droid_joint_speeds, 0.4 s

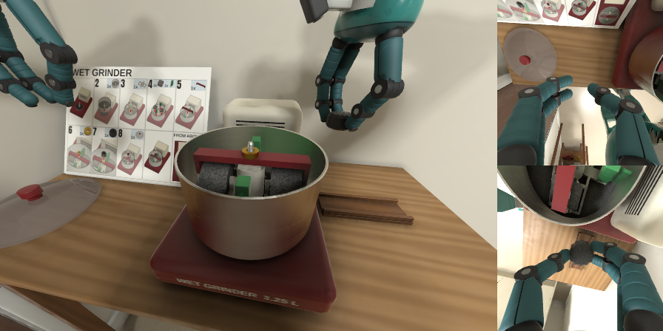R joints 92 60 -68 112 -86 91 -117, 433 -151 211, 0 0 -100, 99 15 0, 27, tips 0 -22 144, 12 22 146, -12 23 146. L joints 89 75 -63 112 -82 93 -44, 438 243 244, 1 0 -100, -21 -98 -1, 22, tips 0 20 146, 12 -19 147, -12 -19 146. Torso joints 466. Base. Head -2 32. Camera 197 -4 276, 85 -4 -53, -4 -100 0

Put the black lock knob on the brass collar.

[0.24, -0.57, 0.04, -0.16, 0.06, 0.14, -0.68, 0.90, 0.000, 0.000, 0.000, 0.000, 0.000, 0.000, 0.000, 0.000, 0.000, 0.00, 0.00, 0.00, 0.00, 0.00, 0.00, 0.00, 0.83, 0.000, 0.000, 0.000, 0.000, 0.000, 0.000, 0.000, 0.000, 0.000, 0.001, 0.000, 0.000, 0.000, 0.00, 0.00]
